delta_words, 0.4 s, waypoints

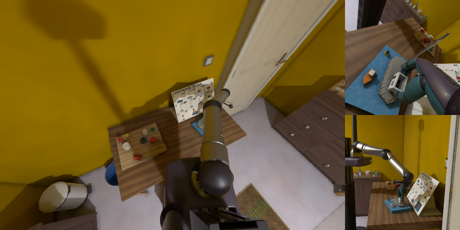R 323 868 571, 0 100 0, -80 0 -59, 45, tips 15 16 124, 23 76 125, 6 77 125, -10 43 56, -22 42 51. Base. Camera 1752, 0 83 56, 100 0 0

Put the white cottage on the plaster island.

R down 8 tipaway 1 close 14t501514498i499493499m500493499r500499500l500500500 B500500500
